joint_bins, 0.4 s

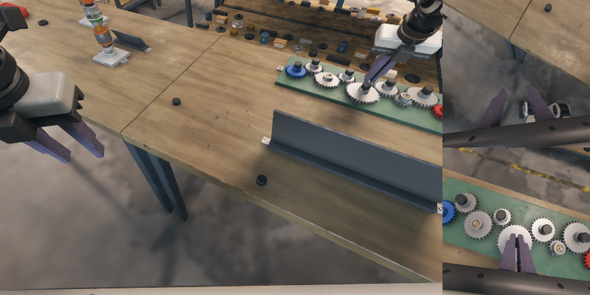R joints 92 36 -105 35 -84 65 18, 694 -466 900, 32 -11 -94, -32 -95 0, 5. L joints 111 64 -97 132 94 -91 -102, 369 250 983, 18 3 -98, 17 -98 0, 48. Torso joints 342. Base. Camera 143 -1 1302, 59 -1 -81, -1 -100 0

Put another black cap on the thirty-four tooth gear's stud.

120 124 130 120 129 122 124 15 128 127 128 127 128 128 128 96 128 128 128 128
